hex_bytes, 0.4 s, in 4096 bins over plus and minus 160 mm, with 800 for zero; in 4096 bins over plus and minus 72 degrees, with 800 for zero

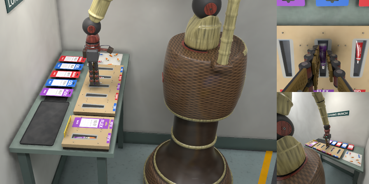R -187 811 1343, 1 100 0, 0 0 100, 14. Camera 871, 2 54 84, 100 -3 0

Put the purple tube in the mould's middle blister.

8098048557FF806807E8F
